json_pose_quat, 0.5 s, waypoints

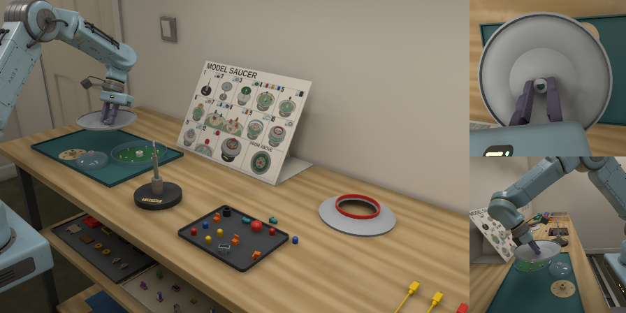R 517 161 119, -48 -11 -87, -24 97 0, 21. Base. Camera -129 -993 552, 67 62 -41, 68 -73 0
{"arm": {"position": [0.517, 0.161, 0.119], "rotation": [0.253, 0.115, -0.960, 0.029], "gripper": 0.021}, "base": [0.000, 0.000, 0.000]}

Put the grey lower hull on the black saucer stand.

{"arm": {"position": [0.475, -0.016, 0.179], "rotation": [0.252, 0.190, -0.947, 0.054], "gripper": 0.000}}
